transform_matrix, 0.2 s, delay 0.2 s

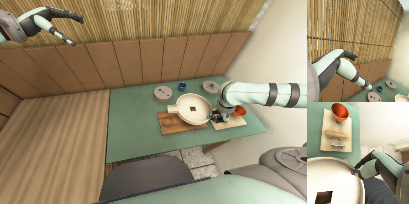R 299 -345 128, 31 34 -89, -62 -64 -46, 0, tips 14 33 104, 14 44 104, 5 37 54. L 497 148 476, -1 -89 -47, -94 16 -30, 81, tips 13 10 103, 18 -89 104, 3 -89 105. Base. Camera 99 -14 612, 58 -11 -81, -17 -98 1
right matrix: 0.723 -0.617 0.311 0.299 -0.691 -0.638 0.341 -0.345 -0.012 -0.461 -0.887 0.128; gripper: 0.000; thumb: 0.014 0.033 0.104; index: 0.014 0.044 0.104; middle: 0.005 0.037 0.054
left matrix: -0.342 -0.940 -0.007 0.497 -0.435 0.165 -0.885 0.148 0.833 -0.299 -0.465 0.476; gripper: 0.081; thumb: 0.013 0.010 0.103; index: 0.018 -0.089 0.104; middle: 0.003 -0.089 0.105
base: 0.000 0.000 0.000

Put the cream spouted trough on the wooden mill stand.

right matrix: 0.796 -0.536 0.280 0.303 -0.605 -0.701 0.378 -0.374 -0.006 -0.470 -0.882 0.123; thumb: 0.016 0.058 0.091; index: 0.019 0.022 0.091
left matrix: -0.342 -0.940 -0.007 0.497 -0.436 0.165 -0.885 0.149 0.833 -0.299 -0.466 0.476
